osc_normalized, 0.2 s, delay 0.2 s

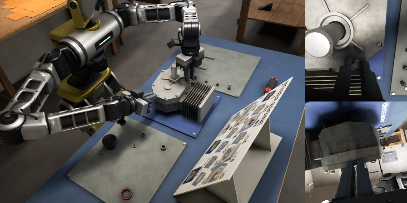R 378 -89 935, 18 91 -37, -98 20 0, 5. L 466 61 945, 0 0 -100, 31 95 0, 16. Base. Camera 770 -687 1577, -40 61 -68, 87 49 -7

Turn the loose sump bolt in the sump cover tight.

[0.000, 0.000, 0.000, 0.000, 0.000, 0.000, 0.86, 0.001, 0.001, 0.001, -0.004, 0.005, 0.715, 0.71, 0.000, 0.000, 0.000]
